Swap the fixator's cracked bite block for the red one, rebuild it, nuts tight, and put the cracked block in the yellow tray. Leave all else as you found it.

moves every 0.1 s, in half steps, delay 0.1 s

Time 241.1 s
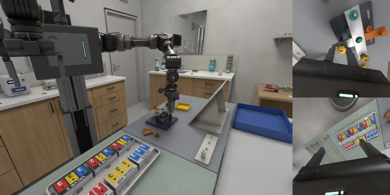C519 R414524351500600500581500559110e359420351 L537592439500600500468500595034e532488488

L498500500500404500500
L500500500500380500500
L500500500500376500500
L500500500500376500500e499506506
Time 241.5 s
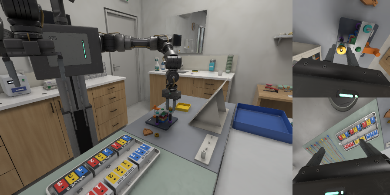C519 R414524351500600500581500559110e359420351 L537592439500600500411500546034e532491490

L500500502500376500500
L500498500500376500500
L500500502500376500500
L500500500500374500500
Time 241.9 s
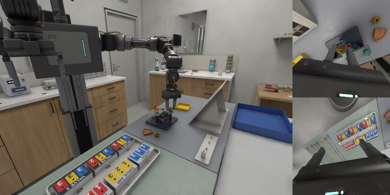C519 R414524351500600500581500559110e360419350 L537592439499600500405499470034e532492491

L500500500500374500500
L500500500502376500500e500510498
L498500500502378500500
L498498500500376498500
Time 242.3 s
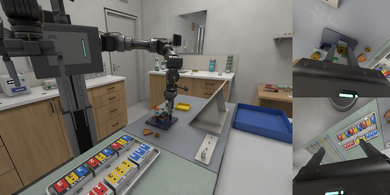C519 R414524351500600500580500559110e359420351 L537593439499600500475500403034e532496492

L500498500500376498500
L500500500500374500500e500506502
L500500500500376500500
L500500500500376500500
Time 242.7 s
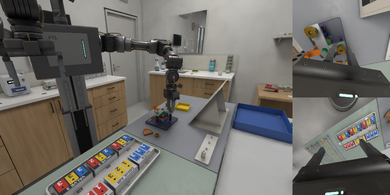C519 R414524351500600500580500559110e359420351 L537592439500600500559500420034e531497493

L500500500500374500500
L500500500500376500500
L500500500500376500500e500504500
L500500502500376500500
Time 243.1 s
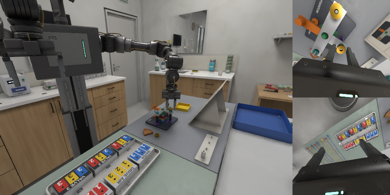C519 R414524351500600500581500559110e359420351 L537592439500600500599500486034e531500494

L498498500500376500500
L498500500500376500500
L500500500500380500466
L500500500500410500500
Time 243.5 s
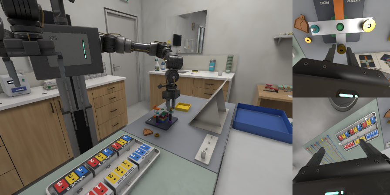C519 R414524351500600500581500559110e359420351 L537592439501600500573500568034e531501494

L500500500500448500500
L498500500500478500500
hold
hold
